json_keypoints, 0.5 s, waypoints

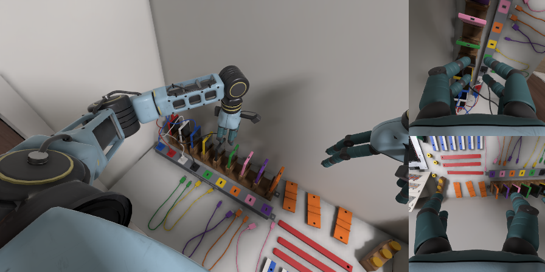R 453 -110 427, 0 0 -100, 0 100 0, 112, tips 19 -66 131, 19 66 131, -19 66 131, -19 -66 131. L 511 219 245, -1 -4 -100, -97 -24 2, 21, tips 19 19 131, 19 -18 131, -19 -18 131, -19 18 131. Base. Camera 118 44 772, 52 36 -78, 57 -82 0
{"right": {"points": [453.0, -110.0, 547.0, 452.8, -175.9, 427.0, 452.8, -44.2, 427.0], "thumb": [18.6, -65.9, 131.2], "index": [18.6, 65.7, 131.2], "middle": [-18.6, 65.7, 131.2], "ring": [-18.6, -65.7, 131.2]}, "left": {"points": [511.5, 223.6, 365.1, 490.9, 213.6, 245.5, 530.8, 223.5, 244.9], "thumb": [18.6, 18.9, 131.3], "index": [18.6, -18.4, 131.3], "middle": [-18.6, -18.1, 131.2], "ring": [-18.6, 18.4, 131.2]}, "base": [0.0, 0.0, 0.000]}

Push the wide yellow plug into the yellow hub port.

{"right": {"points": [452.9, -109.2, 547.0, 452.9, -175.1, 427.1, 452.9, -43.4, 426.9]}, "left": {"points": [401.1, 314.2, 303.4, 399.5, 230.8, 214.8, 438.2, 244.8, 210.6], "thumb": [18.6, 18.9, 131.7], "index": [18.6, -19.3, 131.6], "middle": [-18.6, -18.8, 131.4], "ring": [-18.6, 19.1, 131.4]}}
